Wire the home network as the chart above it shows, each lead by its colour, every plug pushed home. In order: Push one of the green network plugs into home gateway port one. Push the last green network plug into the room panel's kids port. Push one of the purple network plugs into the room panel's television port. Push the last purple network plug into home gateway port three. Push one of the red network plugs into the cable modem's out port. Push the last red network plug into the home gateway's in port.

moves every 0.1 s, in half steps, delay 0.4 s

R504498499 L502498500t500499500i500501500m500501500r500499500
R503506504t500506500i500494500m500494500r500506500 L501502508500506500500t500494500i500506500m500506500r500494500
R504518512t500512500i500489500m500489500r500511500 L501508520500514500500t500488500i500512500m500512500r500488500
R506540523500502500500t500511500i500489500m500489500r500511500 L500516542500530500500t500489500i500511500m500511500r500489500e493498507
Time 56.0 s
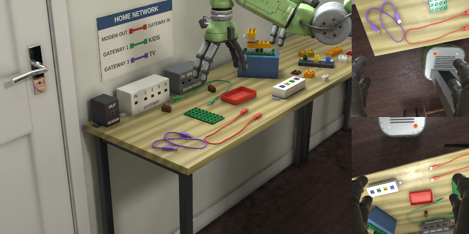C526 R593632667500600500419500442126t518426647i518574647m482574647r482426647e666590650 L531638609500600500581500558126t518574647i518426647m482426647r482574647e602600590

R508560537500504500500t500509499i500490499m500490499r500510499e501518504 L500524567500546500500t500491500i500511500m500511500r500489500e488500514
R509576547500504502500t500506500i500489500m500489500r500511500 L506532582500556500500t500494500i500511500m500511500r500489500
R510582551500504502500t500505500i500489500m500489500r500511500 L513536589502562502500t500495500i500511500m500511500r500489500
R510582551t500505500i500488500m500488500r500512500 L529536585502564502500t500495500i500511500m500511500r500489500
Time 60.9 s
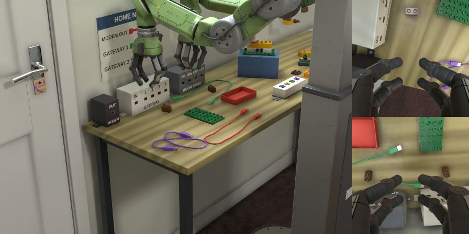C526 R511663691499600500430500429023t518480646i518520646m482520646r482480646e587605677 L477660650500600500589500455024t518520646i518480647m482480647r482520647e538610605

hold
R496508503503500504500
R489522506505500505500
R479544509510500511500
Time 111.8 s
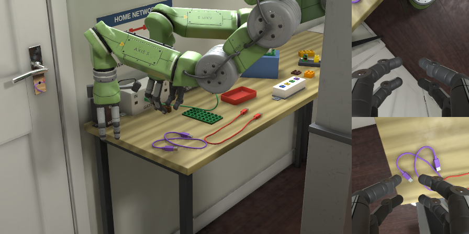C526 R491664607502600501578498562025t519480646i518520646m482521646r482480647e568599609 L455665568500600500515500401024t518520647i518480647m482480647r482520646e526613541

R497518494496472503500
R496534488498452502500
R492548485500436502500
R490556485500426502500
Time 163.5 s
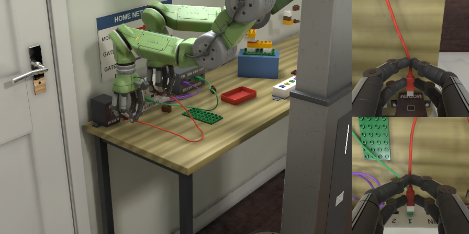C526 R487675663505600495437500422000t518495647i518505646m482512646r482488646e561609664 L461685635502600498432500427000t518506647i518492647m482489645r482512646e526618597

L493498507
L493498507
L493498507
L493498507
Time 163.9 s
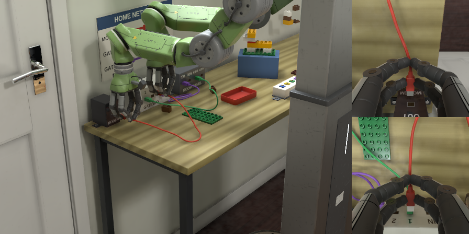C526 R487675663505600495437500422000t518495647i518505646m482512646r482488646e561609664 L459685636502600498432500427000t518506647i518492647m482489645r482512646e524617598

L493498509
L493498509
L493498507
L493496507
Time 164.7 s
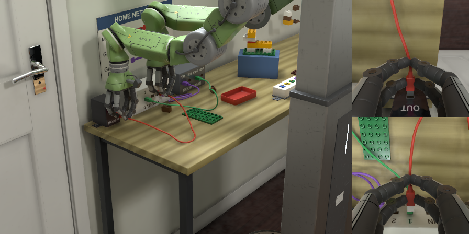C526 R487675663505600495437500422000t518495647i518505646m482512646r482488646e561609664 L455685640502600498432500427000t518506647i518492647m482489645r482512646e520616601

L492494511
L490494512
L488494514
L488494514
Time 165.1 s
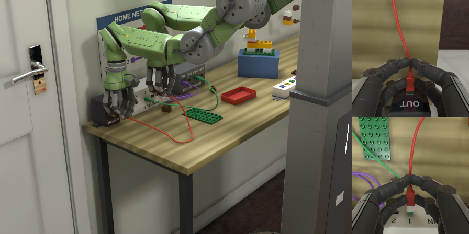C526 R487675662505600495437500422000t518495647i518505646m482512646r482488646e561609664 L454685641502600498432500427000t518506647i518492647m482489645r482512646e518616602

L486494514
L482492517
L481492519r500455466
L481492519
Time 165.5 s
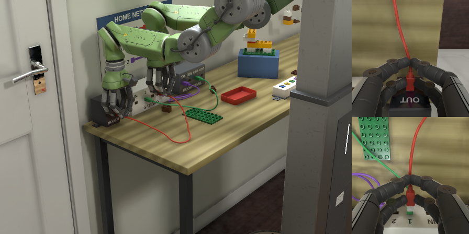C526 R487675662505600495437500422000t518495647i518505646m482512646r482488646e561609664 L452685642503600497432500427000t518506647i518492647m482489645r482512646e516615603

L481492519
hold
L499502504500500500500
hold
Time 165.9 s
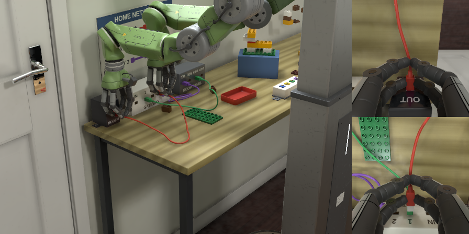C526 R488674662505600495437500422000t518496647i518505646m482512646r482488646e561609664 L452685642503600497432500427000t518506647i518492647m482489645r482512646e515615604

hold
hold
L495500507m500544467
hold
hold
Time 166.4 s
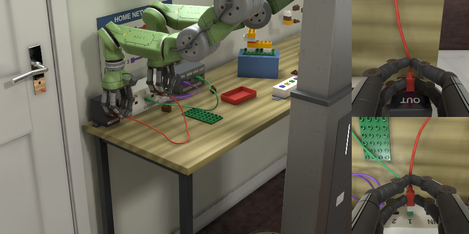C526 R487675663505600495437500422000t518496647i518505646m482512646r482488646e561609664 L452685642504600496432500427000t518506647i518492647m482489645r482512645e515615604

L497500505
L499498504t500471480i500542468m500538474r500461473
Lt500490492i500520487m500519490r500480490
L501498504t500509499i500495498m500497500r500502500
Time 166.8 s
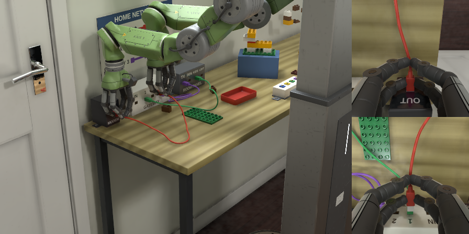C526 R487675662505600495437500422000t518496647i518505646m482512646r482488646e561609664 L452685642504600496432500427000t518506647i518492647m482489645r482512645e515615604

Lt500514500i500487500m500491501r500508501
L500498502t500515501i500485501m500490501r500508501
L504494499t500508501i500490501r500507501
L508486497t500501500i500497500m500498500r500502500
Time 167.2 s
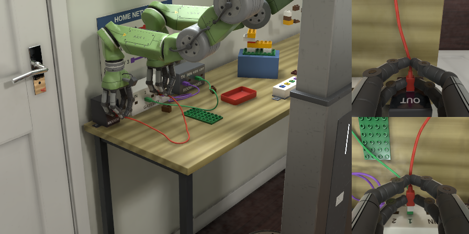C526 R487675663505600495437500422000t518496647i518505646m482512646r482488646e561609664 L452685642504600496432500427000t518507646i518493646m482488645r482513646e515615604

R502500498 L511470490
R497502494 L511456478t500499500m500501500r500499500
R480510487503502504500 L503446455502500502500
R462520477505506505500 L497444436503500504500
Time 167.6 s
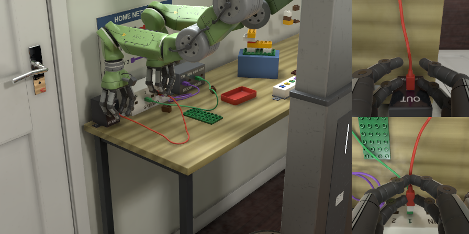C526 R487675663506600495437500422000t518496647i518505646m482512646r482488646e561609664 L452684642503600497432500427026t518522646i518480646m482479646r482521647e516615603

R454532475505506505500 L491450425505500503500
R456538478505504505500 L489458427503500504500
R470534488 L490474447502500502500
R487524496501502504500 L496486472
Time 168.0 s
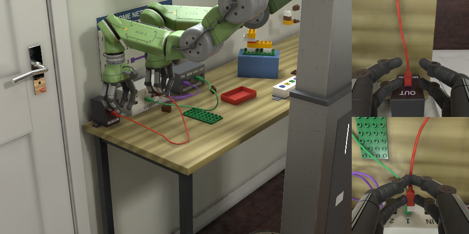C526 R484677661504600496437500423000t518496647i518505646m482512646r482488646e557608663 L453675636502600498432500427024t518520646i518480646m482479646r482520647e520614599

R498512502
L504496499
hold
hold
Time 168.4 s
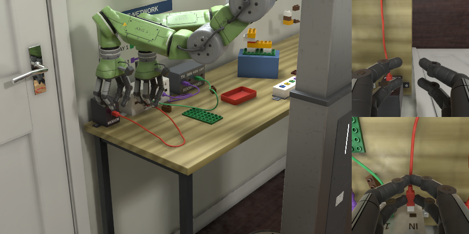C526 R476684657502600499435501424000t518496647i518505646m482512646r482488646e550605661 L450668623500600501432501427024t518520646i518480646m482480646r482520647e522614595

hold
hold
R502498498
R504498497
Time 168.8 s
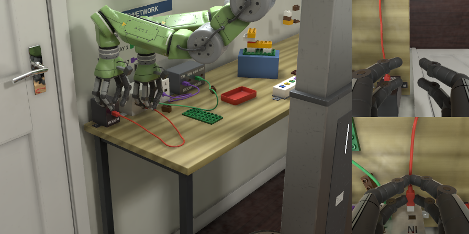C526 R476685658501600499434500425000t518496647i518505646m482512646r482488646e550605661 L451668623500600500432500427024t518520646i518480646m482480646r482520647e522613595

hold
hold
hold
R500498502
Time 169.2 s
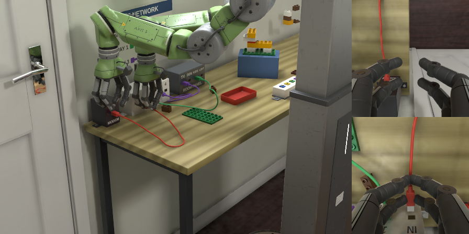C526 R475685657501600499434500425000t518496647i518505646m482512646r482488646e550605661 L450668623500600500432501427024t518520646i518480646m482480646r482520647e522613595

R497498505500500498500
R493498507498498498500
R493498509498498498500
R493498509
R495498509
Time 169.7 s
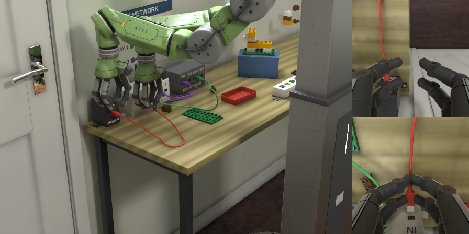C526 R475685657501600499434500425000t518496647i518505646m482512646r482488646e550605661 L450668623500600500432500427024t518520646i518480646m482480646r482520647e522613595

R493496507
R495498507
R493496507
R493496509
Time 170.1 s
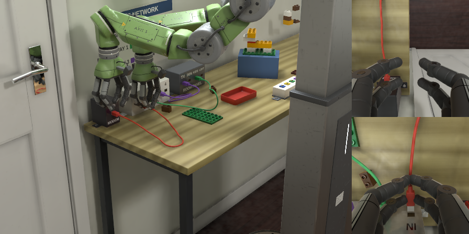C526 R473685659503600498435500424000t518496647i518505646m482512646r482488646e547603662 L450668623500600500432500427024t518520646i518480646m482480646r482520647e522613595

R493496509
R491494509
R493494509
R491494509
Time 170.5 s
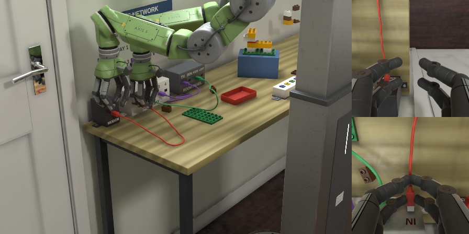C526 R472684660503600498435500424000t518495647i518505646m482512646r482488646e544601663 L450668623500600500432500427024t518520646i518480646m482480646r482520647e522613595

R490494512
R488492512500500502500
R490494512 L502500500
R488494514
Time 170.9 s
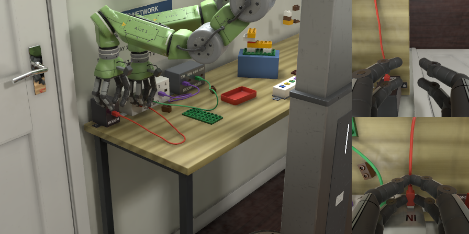C526 R470685662503600497435500424000t518495647i518505646m482512646r482488646e542599663 L450668623500600500432500427024t518520646i518480646m482480646r482520647e522613595

R484494516
R483494519
R483494519
hold
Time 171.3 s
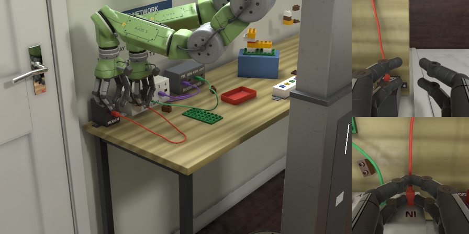C526 R469685663504600496435500424000t518495647i518505646m482512646r482488646e540596664 L451668622500600500432500427024t518520646i518480646m482480646r482520647e522614595

hold
R484494516t500534475i500456463m500455466r500545467
R488494514t500521486i500470479m500467480r500532481
R491494509500500502500t500500496i500496495m500491495r500509495
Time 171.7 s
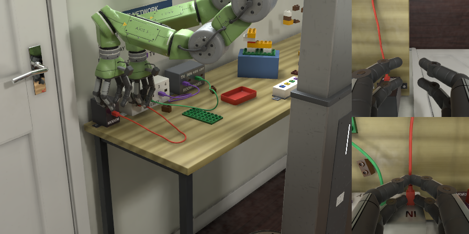C526 R469685663505600496435500424000t518495647i518505646m482512646r482488646e538595664 L451668622500600501432500427024t518520646i518480646m482480646r482520647e522614595

R497496505t500487499i500512500m500505500r500495500
R498498502500500500500t500486501i500514501m500507500r500494501
R502498500i500516503m500506501r500494501
R506496499t500496501i500507502r500494501
R506492499t501500500i500501500m500501500
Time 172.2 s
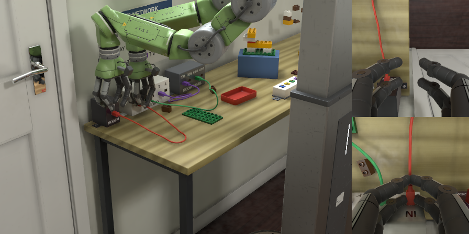C526 R469684663505600496434500425000t518494645i518505645m482513646r482487646e539596664 L451668622500600500432500427024t518520646i518480646m482480646r482520647e522614596

R508482497t500501500
R513470494m500499500r500497500
R522454485i500499500r500499500
R531442475502498502500r500502500
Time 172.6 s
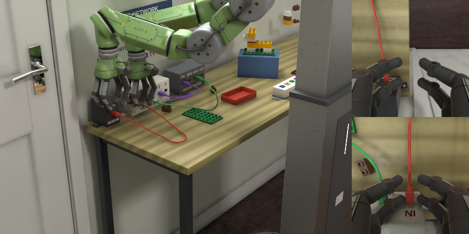C526 R469685663505600496434500425022t518481647i518520647m482519647r482483646e539596664 L450668623500600500432501427024t518520646i518480646m482480646r482520647e522614596

R540434468505498505500
R545432465505500505500
R540446470505500503500
R527464480502500502500r500501500
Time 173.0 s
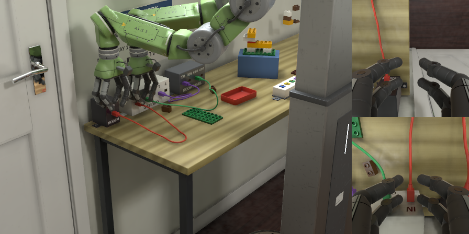C526 R471677661504600496434500424020t518482647i518518646m482518647r482479647e547601663 L450668623500600500432501427024t518520646i518480646m482480646r482520647e522614595

R515482490
hold
hold
hold
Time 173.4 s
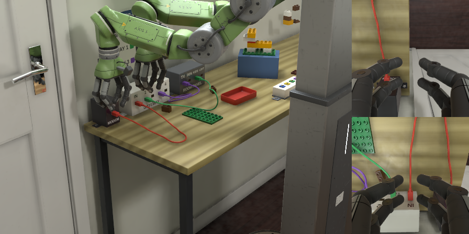C526 R479665654500600500435500424020t518482647i518518646m482518647r482481647e557606660 L451668622500600500432501427024t518520646i518480646m482480646r482520647e522614595

hold
hold
hold
R504500501
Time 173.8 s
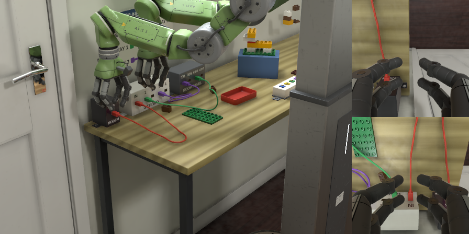C526 R480664654500600500435500424020t518482647i518518646m482518647r482482647e557605660 L450668623500600500432501427024t518520646i518480646m482480646r482520647e522614595

hold
hold
hold
hold
